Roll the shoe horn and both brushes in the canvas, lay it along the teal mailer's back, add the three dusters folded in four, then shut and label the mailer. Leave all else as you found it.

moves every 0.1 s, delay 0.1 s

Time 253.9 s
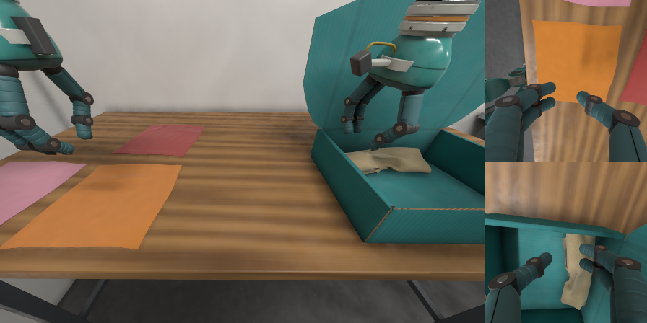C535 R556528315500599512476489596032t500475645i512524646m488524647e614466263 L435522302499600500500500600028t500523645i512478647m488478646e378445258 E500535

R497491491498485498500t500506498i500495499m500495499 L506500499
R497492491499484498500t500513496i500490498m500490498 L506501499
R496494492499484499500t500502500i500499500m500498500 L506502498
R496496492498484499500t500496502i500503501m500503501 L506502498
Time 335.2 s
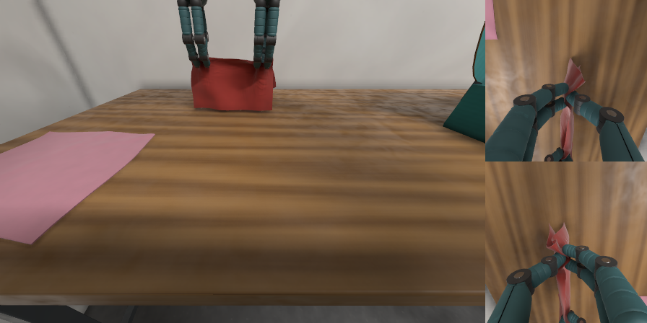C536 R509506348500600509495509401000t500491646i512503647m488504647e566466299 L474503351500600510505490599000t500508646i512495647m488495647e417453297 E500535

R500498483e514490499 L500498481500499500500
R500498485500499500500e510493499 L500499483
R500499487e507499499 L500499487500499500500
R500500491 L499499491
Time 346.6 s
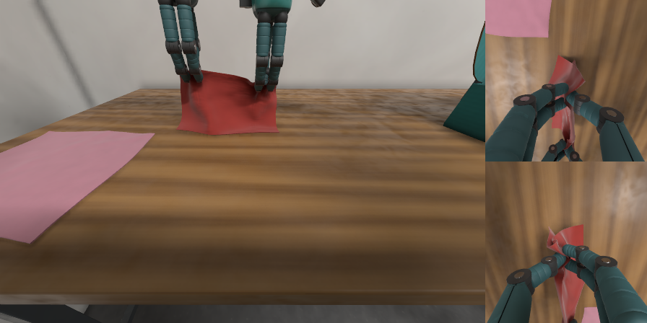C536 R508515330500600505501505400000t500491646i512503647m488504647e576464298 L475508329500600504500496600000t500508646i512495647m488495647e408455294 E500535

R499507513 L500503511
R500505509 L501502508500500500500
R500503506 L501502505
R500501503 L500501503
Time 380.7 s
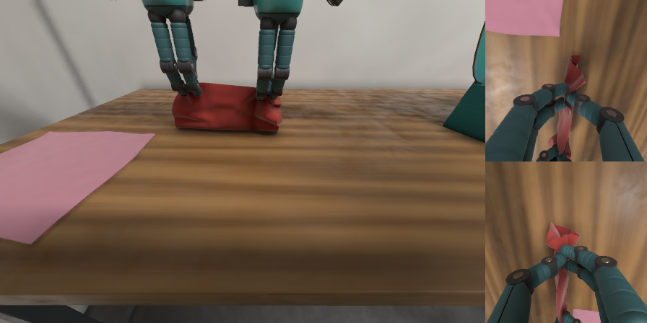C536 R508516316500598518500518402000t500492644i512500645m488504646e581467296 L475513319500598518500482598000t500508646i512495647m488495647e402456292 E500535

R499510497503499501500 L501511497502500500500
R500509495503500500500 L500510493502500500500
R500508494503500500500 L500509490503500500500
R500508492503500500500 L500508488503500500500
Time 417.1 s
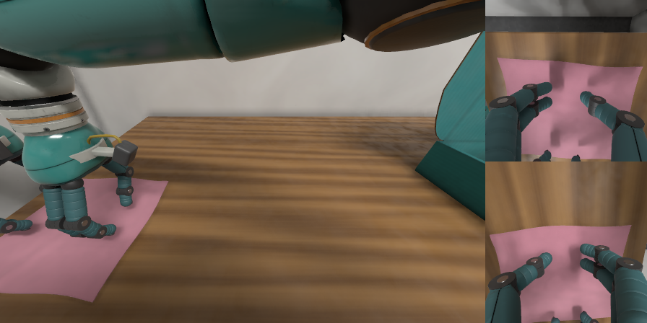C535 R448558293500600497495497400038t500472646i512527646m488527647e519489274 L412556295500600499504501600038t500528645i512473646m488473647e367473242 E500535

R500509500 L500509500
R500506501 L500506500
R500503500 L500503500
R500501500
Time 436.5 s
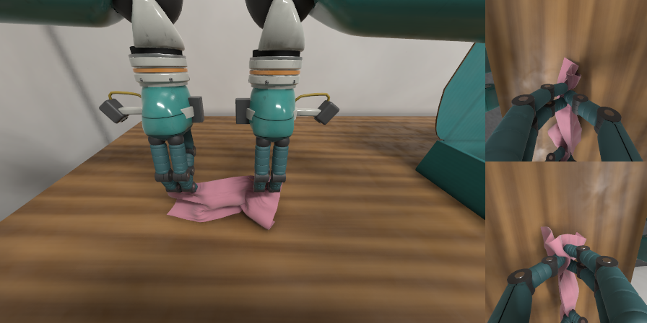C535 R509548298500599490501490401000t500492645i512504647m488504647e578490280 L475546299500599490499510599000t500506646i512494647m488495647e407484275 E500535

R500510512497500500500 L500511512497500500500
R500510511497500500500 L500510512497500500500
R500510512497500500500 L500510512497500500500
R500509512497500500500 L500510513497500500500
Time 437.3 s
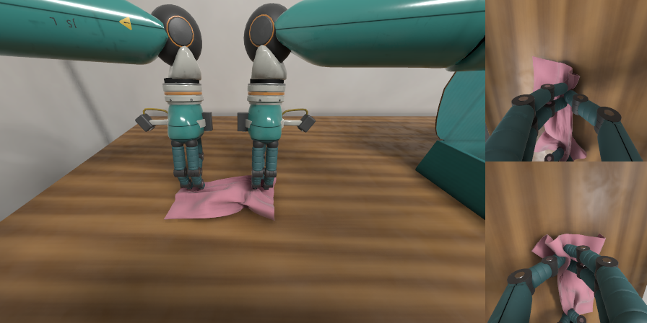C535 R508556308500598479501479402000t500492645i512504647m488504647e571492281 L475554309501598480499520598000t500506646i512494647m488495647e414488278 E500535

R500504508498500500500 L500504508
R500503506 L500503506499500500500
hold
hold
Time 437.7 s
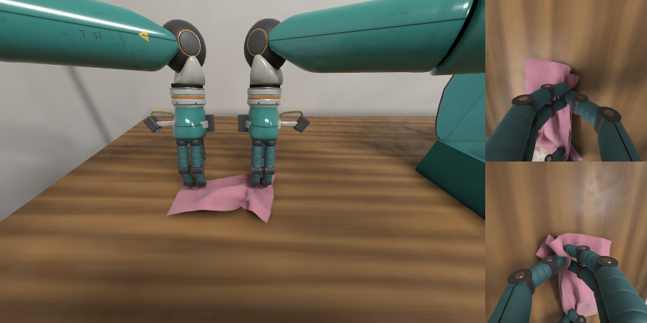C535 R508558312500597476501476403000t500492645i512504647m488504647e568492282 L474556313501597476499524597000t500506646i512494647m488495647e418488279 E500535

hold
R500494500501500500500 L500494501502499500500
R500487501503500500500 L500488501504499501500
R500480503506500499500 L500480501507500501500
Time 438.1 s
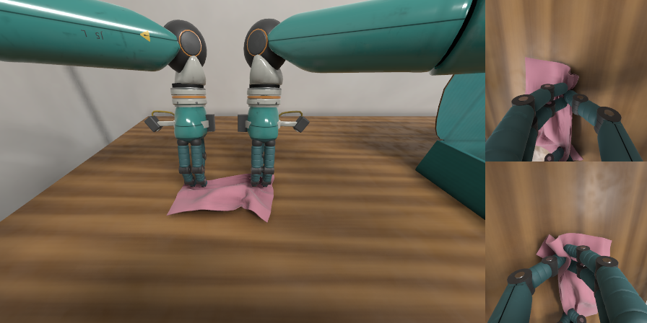C535 R508556312500597478501478403000t500492645i512504647m488504647e569491282 L475554313501598478498522598000t500506646i512494647m488495647e417487279 E500535

R500476503508500499500 L500476501508500500500
R500474503510500500500 L500474503510500500500
R500476503512500500500 L500476503511500500500
R500478504512500500500 L500479503512500500500
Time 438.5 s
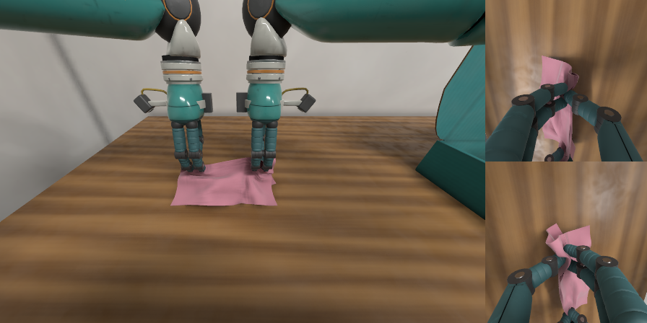C535 R508546314500600491501491400000t500492645i512504647m488504647e574485283 L475544315500600492498508600000t500506646i512494647m488495647e412481278 E500535

R500480504512500500500 L500481504512500500500
R500484504512500500500 L500484504512500500500
R500488503512500500500 L500487503512500500500
R500490503512500500500 L500490503512500500500
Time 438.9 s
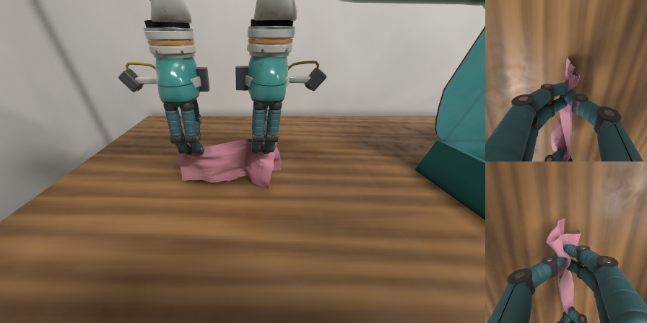C535 R508538316500599510501510401000t500492645i512504647m488504647e578481283 L475536317500599511498489599000t500506646i512494647m488495647e407477277 E500535

R500491502512500500500 L500492502512500500500
R500494502511500500500 L500494502511500500500
R500496502510500500500 L500496502509500500500
R500498501507500500500 L499498501507500500500
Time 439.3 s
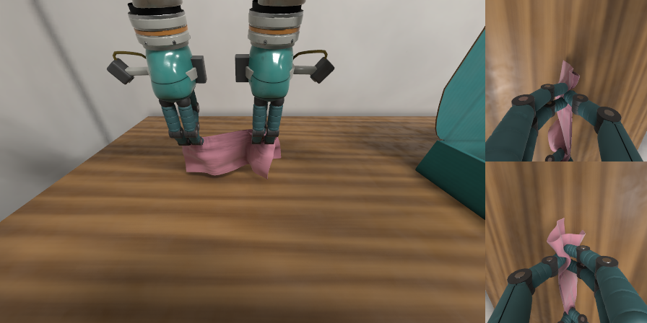C535 R508534317500597526501526403000t500492645i512504647m488504647e580480282 L475533318500596527499473596000t500506646i512494647m488495647e405475276 E500535

R500499501505500500500 L500500501505500500500
hold
L500500500501500500500
hold
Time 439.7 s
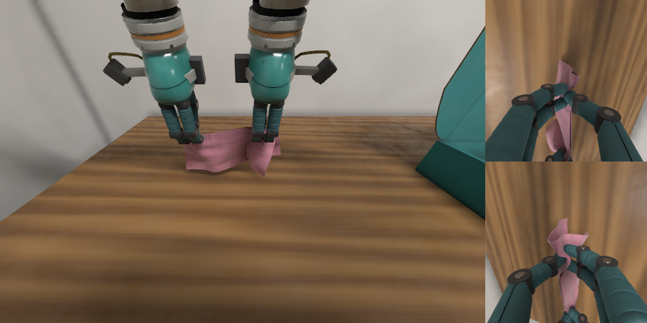C535 R508534318500594534501534406000t500492645i512504647m488504647e581480282 L475532319499594534498466594000t500506646i512494647m488495647e404476276 E500535

hold
hold
hold
hold
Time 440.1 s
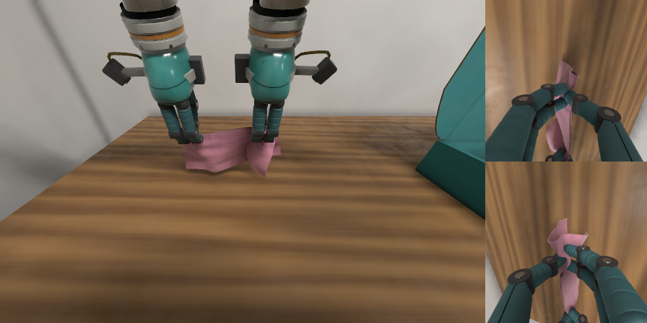C535 R508534318500594534501534406000t500492645i512504647m488504647e581480282 L474532318499594534498466594000t500506646i512494647m488495647e404476276 E500535

hold
hold
hold
hold
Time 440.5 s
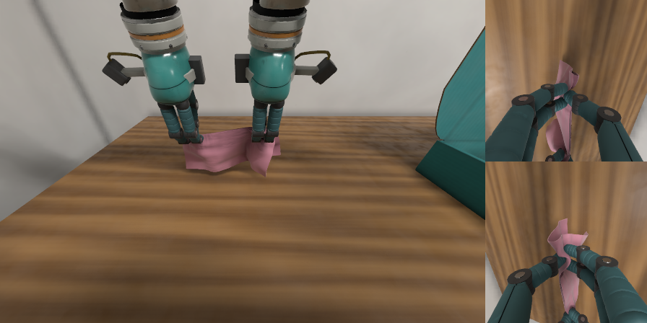C535 R508534318500594534501534406000t500492645i512504647m488504647e581480282 L474532318499594534498466594000t500506646i512494647m488495647e404476276 E500535

hold
R500503499 L500503499
R501506497 L500506497
R501509495500501500500 L500509494
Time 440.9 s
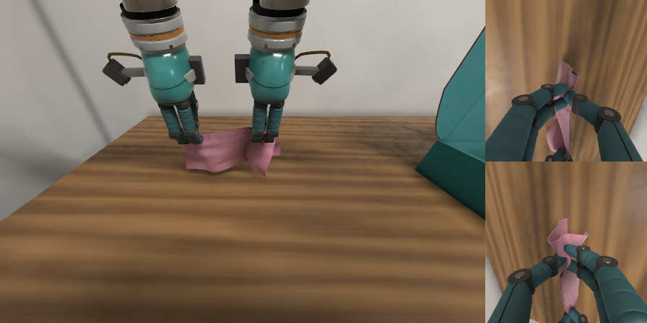C535 R508535317500594534501534406000t500492645i512504647m488504647e581481282 L474533318499594534498466594000t500506646i512494647m488495647e404476276 E500535

R500511493501501501500 L501510492
R500512490 L500512490
R501512488 L500512487500501500500
R500511486 L500510485e497503498
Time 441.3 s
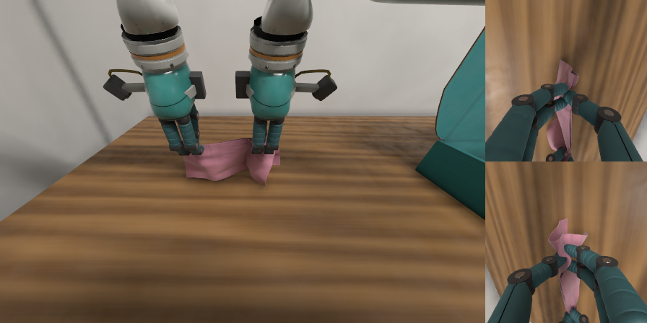C535 R508539314499594534500534406000t500492645i512504647m488504647e582484281 L475538314499594534499466594000t500506646i512494647m488495647e403479275 E500535

R500510484 L500509484
R500509483 L500509484
R500509483 L500509483
R500509483 L500508483
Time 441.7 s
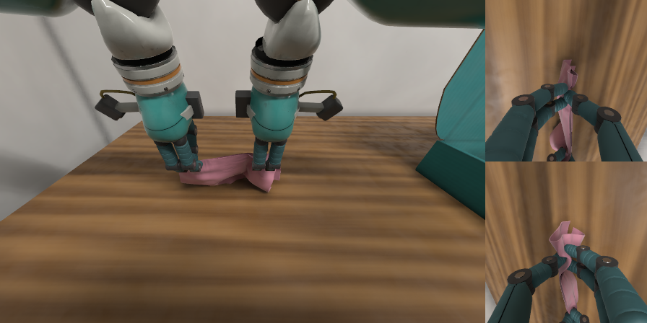C535 R509544307499594534500534406000t500492645i512504647m488504647e583488280 L475542307500594534499466594000t500506646i512494647m488495647e402481274 E500535

R500508484 L500508483
R500507485 L500508485
R500506487 L500506487
R500505490 L500504490
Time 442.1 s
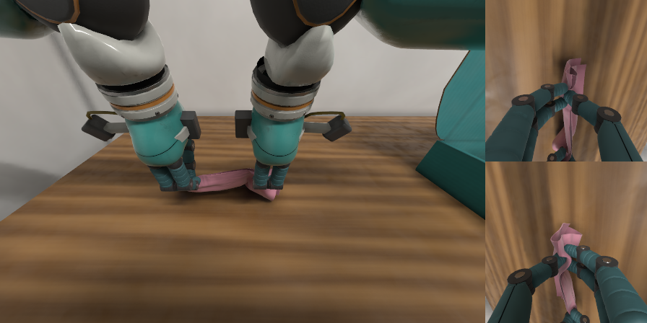C535 R509547299499594534500534406000t500492645i512504647m488504647e583490279 L475546300500594534499466594000t500506646i512494647m488495647e401484273 E500535

R500503493 L500503493
hold
R500500499
L500500500
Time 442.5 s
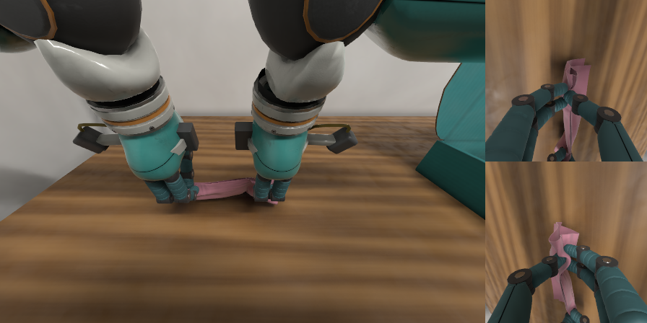C535 R509548297499594534500534406000t500492645i512504647m488504647e583491279 L475547298500594534499466594000t500506646i512494647m488495647e401485272 E500535

hold
L500500499
R500502497 L500501497
R500504494 L500503494
R500506490 L500506490
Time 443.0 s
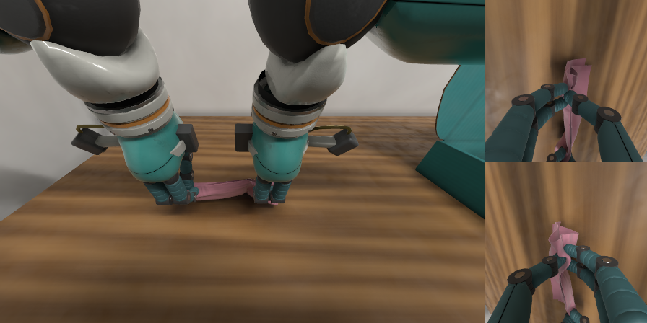C535 R509549296499594534500534406000t500492645i512504647m488504647e583492278 L475547296500594534499466594000t500506646i512494647m488495647e401486272 E500535

R500507488500500499500 L499507487
R500508486 L499508486
R500508486 L500507486499499500500
R500507486499500500500 L500507486498499500500
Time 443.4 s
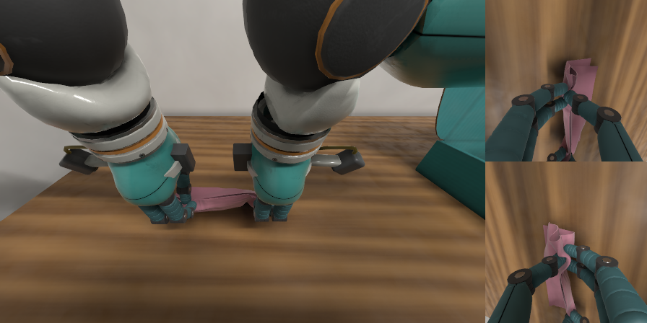C535 R509552290500594534501534406000t500492645i512504647m488504647e582495277 L475550290499594534499466594000t500506646i512494647m488495647e401489271 E500535

R500507486498500500500 L500507486498500500500e500503499
R500507486497500500500 L500507487498500500500
R500507487497500500500 L500507487497500500500
R500507487496500500500 L500506486496500500500
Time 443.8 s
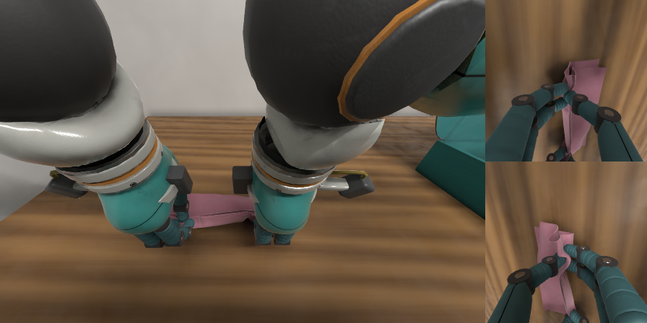C535 R509555284500595531501531405000t500492645i512504647m488504647e582497276 L475554284500595530499470595000t500506646i512494647m488495647e401491270 E500535

R500506487495500500500 L500506486495500500500
R500505490496500500500 L500505490496500500500
R500504493497500500500 L500503493497500500500
R500502496
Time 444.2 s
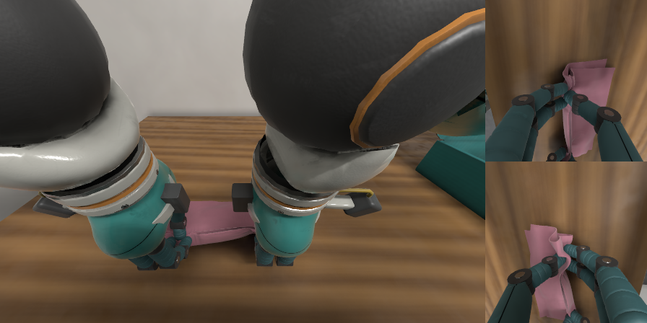C535 R509558279500597525501525403000t500492645i512504647m488504647e582499276 L475556279500597525499475597000t500506646i512494647m488495647e401493270 E500535

hold
hold
R500500499499500500500t500524486i500480489m500481490 L500501499499500500500t500475485i500519490
R500500497498500500500t500515491i500489493m500490494 L500501497498500500500t500484490i500511494m500512493
R500499496497500500500t500497498i500506498m500507499 L500500496496500500500t500504497i500495498m500494498
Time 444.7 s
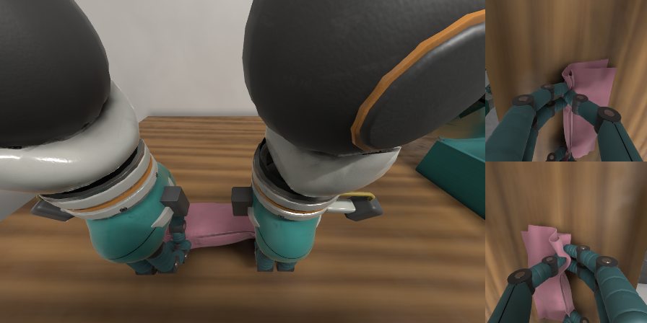C535 R509558278500597523501523403000t500492645i512505647m488504647e582499276 L475556278500597523499477597000t500506646i512494647m488495647e401493270 E500535

R500499495496500500500t500485500i500517499m500518500 L500499495496501500500t500518499i500483500m500483499
R500500495495500500500t500482501i500520500m500520500 L500500495496501500500t500520500i500481501m500480500
R500500494495500500500t500484502 L500500495495500500500t500518501i500483501
R500500496496500500500t500493500i500508500m500508500 L500500496496500500500t500507500i500493500m500492500
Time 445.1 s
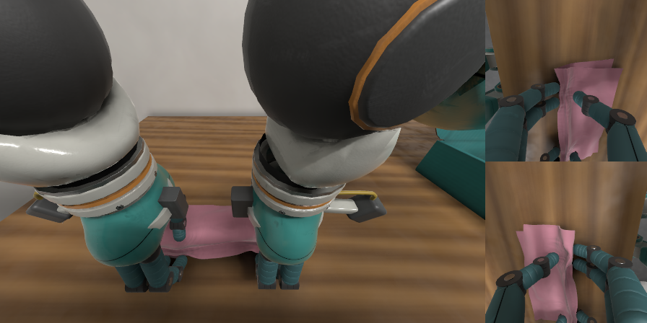C535 R509557276500599517501517401024t500479645i512519646m488520646e582499275 L475556276500599517499483599024t500521645i512480647m488480646e401493270 E500535

R500500497t500498500i500502500m500502500 L500500497498500500500t500502500i500498500m500498500
R500500498499500500500 L500500498499500500500
hold
hold
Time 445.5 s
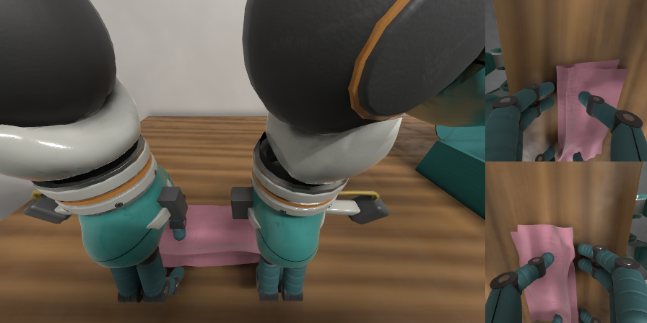C535 R509557274500599514501514401032t500474645i512524646m488524646e582499275 L475556275500599514499486599033t500526645i512476647m488476646e401493270 E500535

hold
R500500499499500500500 L500500498498500500500
R501500496497500501500 L500500496497500500500
R501500494496500501500 L500500494496500500500
R500499492495499500500 L501499492495500500500
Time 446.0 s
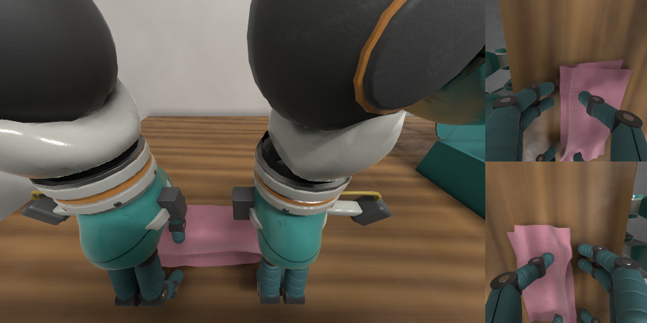C535 R509557273499599510501510401032t500474645i512524646m488524646e583500275 L475556273500600510499490600032t500526645i512476647m488476646e401493270 E500535

R499499491494499500500 L501499491495500500500
R500499491494500500500 L500499491494500500500
R500496491494500500500 L500496491494500500500
R500492492495500500500 L500492492495499500500
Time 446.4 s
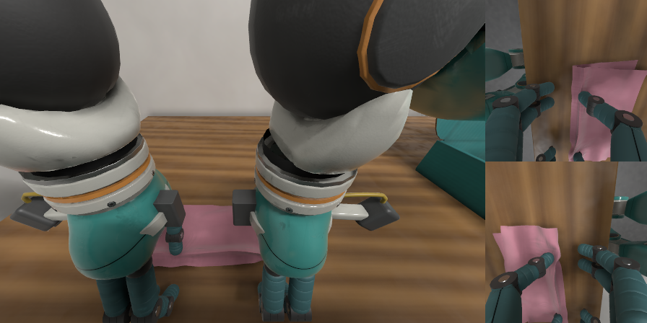C535 R509556268499600501502501400032t500474645i512524646m488524646e583500275 L475555269500600501499499600032t500526645i512476647m488476646e401493270 E500535

R500489495496500500500 L500489495496500500500
R501488498497500500500 L499487499497500500500
R500486502498500500500 L499486502497500500500e499488504
R500485504498500500500 L500486504
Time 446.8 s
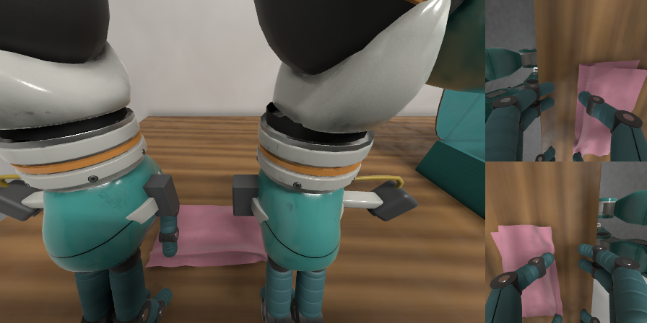C535 R509551267499600497502497400032t500475645i512524646m488524646e583498276 L475550268500600496499504600032t500526645i512476647m488476646e400489271 E500535

R500487505498500500500 L500487505499500500500
R500490504 L500490504499500500500
L500495503499500500500
R500499501
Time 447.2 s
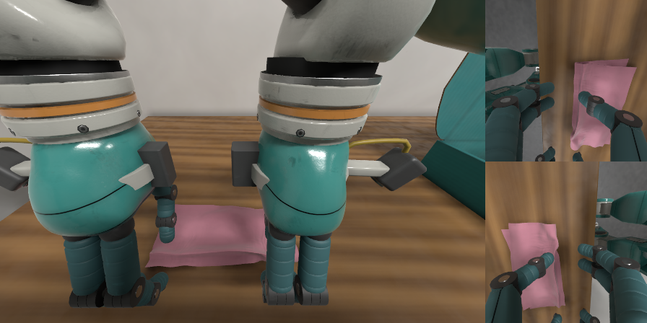C535 R509547269499600495502495400032t500475645i512524646m488524646e583495277 L475545270500600495499505600032t500526645i512476647m488476646e400486272 E500535

hold
hold
R499499502500503500500t500498500i500503500m500502500 L498499501
R499498504500506499500 L495498502
R498498505500509499500 L491496503501500500500
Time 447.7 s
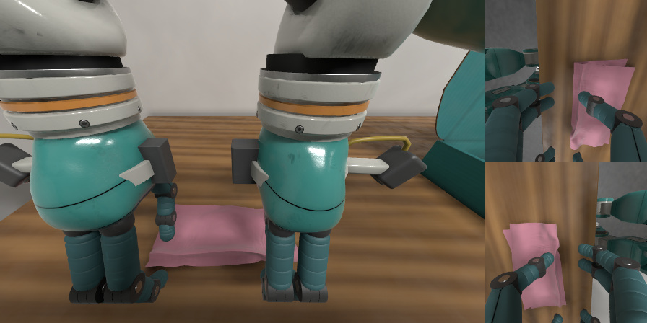C535 R509546269499600495500495400033t500474645i512524646m488524646e583495277 L475545270500600495499505600032t500526645i512476647m488476646e400486272 E500535

R497497506501513500500 L488495503
R497497508501516500500m500501500 L486494504501500500500
R496498509501517500500 L485494505
R495498509501518499500 L484494505501500500500
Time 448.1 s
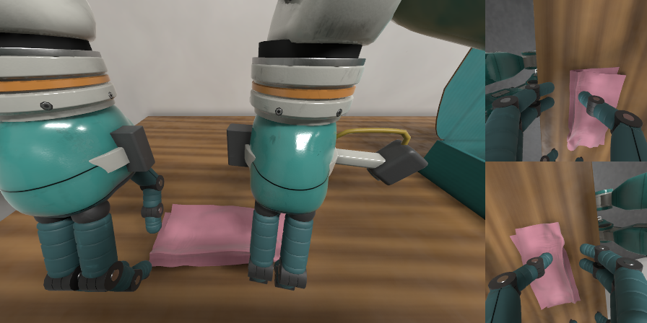C535 R508545273499600496478496403037t500473645i512527646m488526646e581495278 L469542272500600496499504600032t500526645i512476647m488476646e394483268 E500535

R495498508501518499500 L484494505502500500500
R495499508501518500500 L484493505
R494499507501518500500e495494503 L485493506501500501500
R494499507501518499500e494487506 L485494506501500501500
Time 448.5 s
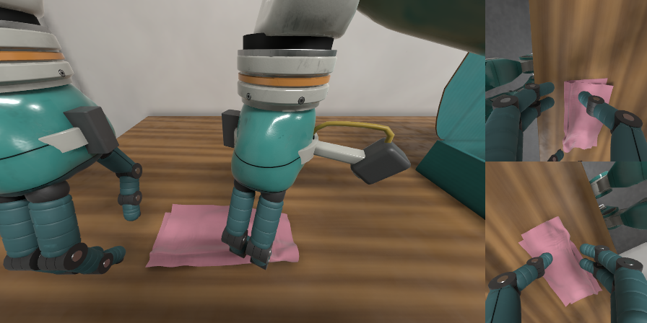C535 R505545276499600498452498413037t500473645i512527646m488526646e579495278 L462539274500600498499502600032t500526645i512476647m488476646e387479264 E500535

R494500507501518499500e493491505 L485494505501500500500
R493501506501518500500 L486495505501500500500
R493500506501518500500 L486494506
R493501506500519500500 L486493506
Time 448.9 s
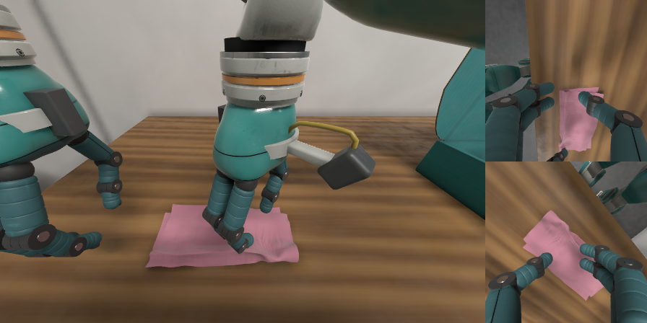C535 R502545279500600499429500429037t500473645i512527646m488526646e575493280 L455537276500600500499500600032t500526645i512476647m488476646e382475260 E500535

R493503506500518500500 L486494505
R492504506500518500500 L486495506
R491504505500518500500 L487494506
R491505505500518500500 L487494506
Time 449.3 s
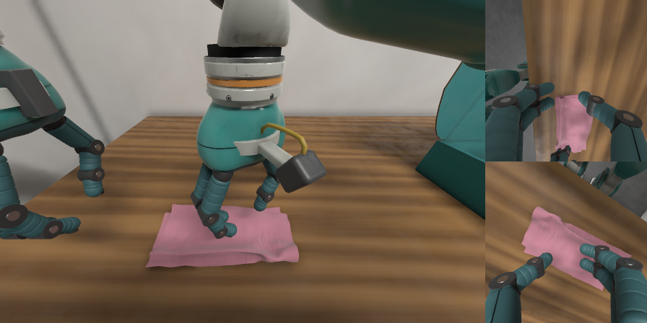C535 R499546282500600499412500452037t500473645i512527646m488526646e572495280 L449534279500600500499500600032t500526645i512476647m488476646e378472256 E500535

R491506504500518501500 L487495506
R490507504500518501500 L487495506
R490507504501518500500 L488495505
R491506503501516500500 L489495505
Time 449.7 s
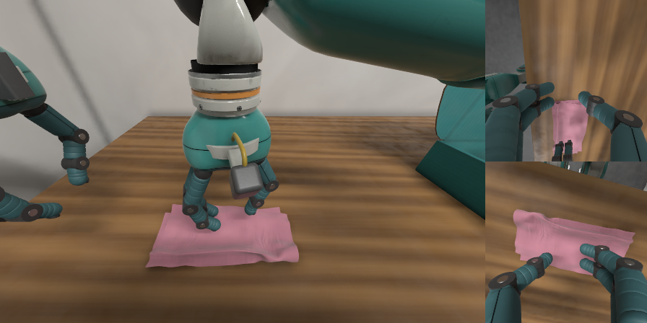C535 R495549284500600499402499478037t500473645i512527646m488526646e567499279 L444532281500600500499500600032t500526645i512476647m488476646e375469252 E500535

R492506503500514500500 L490496505
R493505502500511500500 L493497503
R496503501500507500500 L495498502
R498501500500503500500
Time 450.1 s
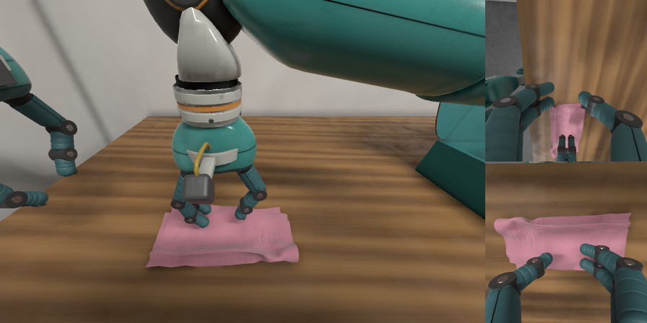C535 R492551285500600499400500496037t500473645i512527646m488526646e565500278 L440530283500600500499500600032t500526645i512476647m488476646e373467250 E500535

hold
hold
R500504500
R500508500
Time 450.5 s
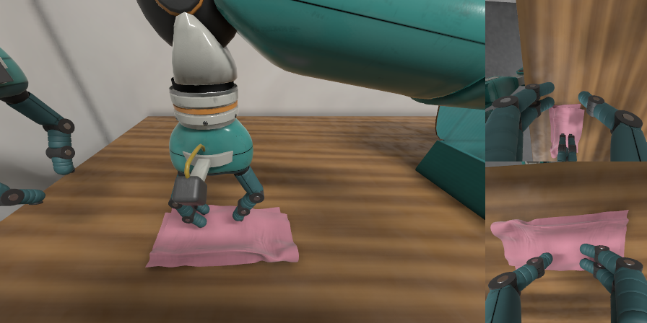C535 R491552285500600500400500499037t500473645i512527646m488526646e564501278 L439530283500600500499500600032t500526645i512476647m488476646e373467250 E500535

R500513499500500501500
R500515499
R501514499
R500510499501500500500
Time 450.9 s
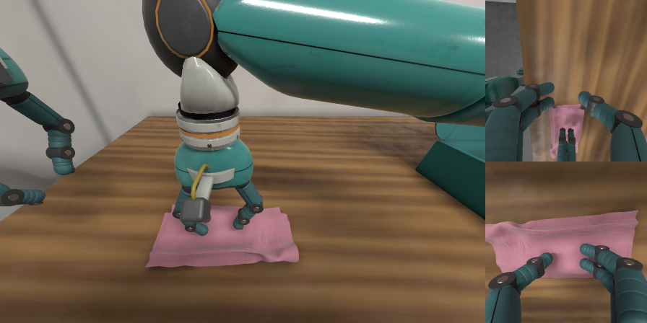C535 R491557285499600500400499499037t500473645i512527646m488526646e565503277 L439530283500600500499500600032t500526645i512476647m488476646e373467250 E500535

R500505500
hold
R500500500
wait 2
R500501500
hold
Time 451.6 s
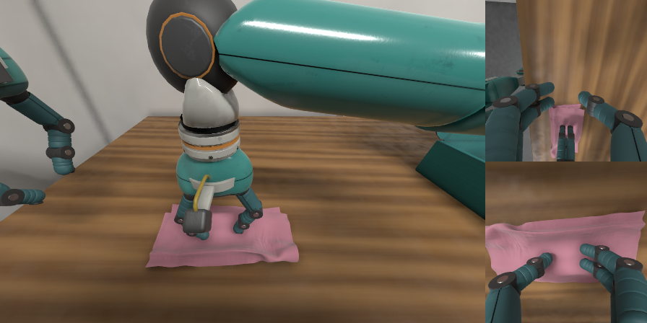C535 R491559285499600500400499499037t500473645i512527646m488526646e565504276 L439530283500600500499500600032t500526645i512476647m488476646e373467250 E500535

R500502500
R500502500
R500502500
R500502500
hold
R500502500
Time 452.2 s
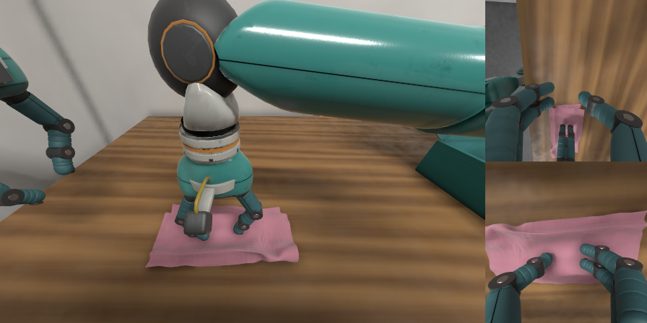C535 R491560285499600500400499499037t500473645i512527646m488526646e565505276 L439530283500600500499500600032t500526645i512476647m488476646e373467250 E500535

Ri500500501
hold
Rt500500501
hold
Rt500504500i500496500m500496500
Rt500505500i500495500
Rt500506500i500494500m500496500
R500501500t500505500i500495500m500496500
Rt500505500i500495500m500496500
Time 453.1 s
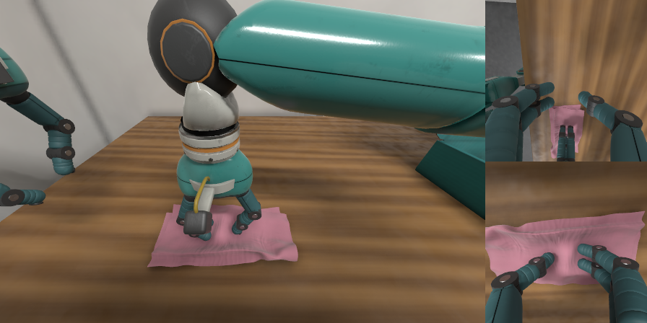C535 R491560285499600500400499499029t500477646i512522647m488523646e565505276 L439530283500600500499500600032t500526645i512476647m488476646e373467250 E500535

Rt500505500i500495500m500496500
Rt500505500i500495500m500496500
Rt500505500i500495500m500496500
Rt500505500i500495500m500496500
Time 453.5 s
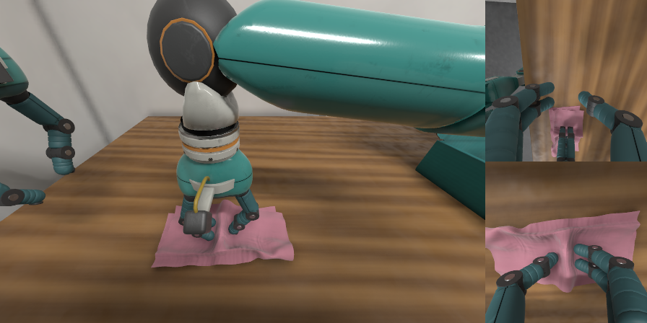C535 R491560285499600500400499499020t500481646i512518647m488519646e565505276 L439530283500600500499500600032t500526645i512476647m488476646e373467250 E500535

R500502500t500505500i500495500m500496500
Rt500505500i500495500m500496500
Rt500505500i500495500m500496500
Rt500505500i500495500m500496500
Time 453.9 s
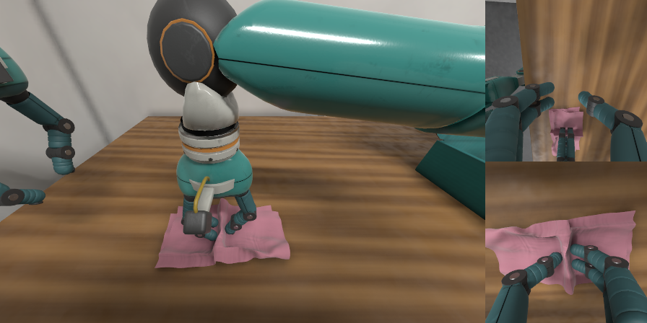C535 R491560285499600500400499499009t500487645i512512647m488514646e565505276 L439530283500600500499500600032t500526645i512476647m488476646e373467250 E500535

Rt500505500i500495500m500496500
Rt500505500i500494500m500496500
R501501500t500505500i500494500m500495500
Rt500501499i500494499m500495500
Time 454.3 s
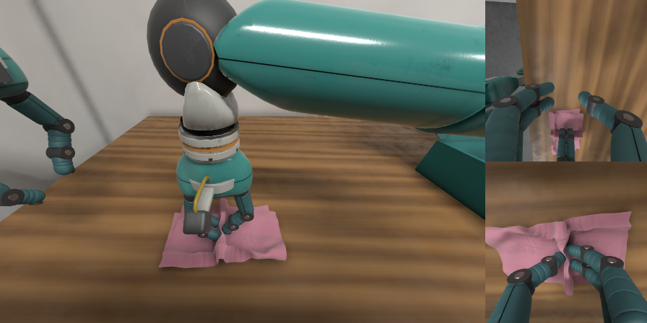C535 R491559285499600500400499499001t500491646i512508647m488510647e565505276 L439530283500600500499500600032t500526645i512476647m488476646e373467250 E500535

Rt500501499i500498499m500495500
Rm500494500
Rm500493499
Rm500493499
